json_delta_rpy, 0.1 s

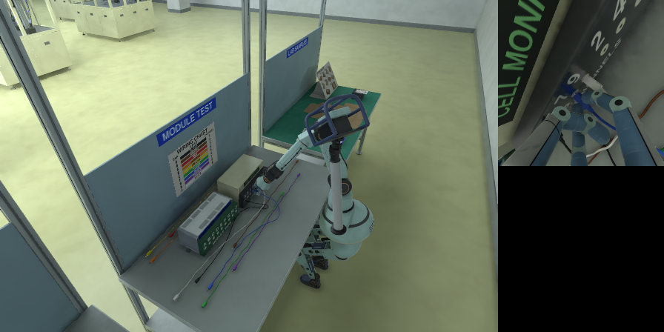R 431 202 65, 53 1 -85, -85 -3 -53, 18, tips 0 28 102, 11 3 144, -11 1 144. Base. Camera -256 1433 1350, 41 -68 -61, -86 -50 -1

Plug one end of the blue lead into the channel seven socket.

{"arm": {"grip": 0.21}}
